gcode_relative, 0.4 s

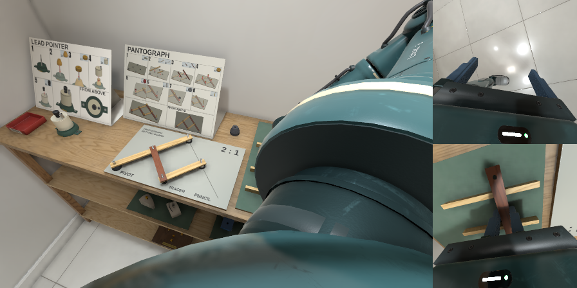R 197 -446 876, -1 0 -100, 92 40 -1, 21. L 200 254 547, -31 47 -82, 92 -6 -38, 110. Base. Head -48 46. Camera 82 -60 1426, 46 -52 -72, -75 -66 0

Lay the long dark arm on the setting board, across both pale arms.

T1 G91 G1 X2.0 Y-0.9 Z22.3 A0.0 B0.0 C-4.0 S0.0
